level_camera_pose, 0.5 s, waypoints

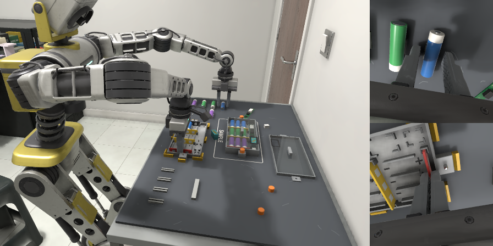R -9 479 760, 0 100 1, -18 1 -98, 2. L 183 489 1158, 0 100 0, 98 0 -18, 31. Base. Camera 516, 1 45 89, 100 -1 0
R498620440500600501482501402002 L546622540500600500598500482031 B500500500

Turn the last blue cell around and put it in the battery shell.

R498619440500600500482501402015 L546621540500600500598500482012
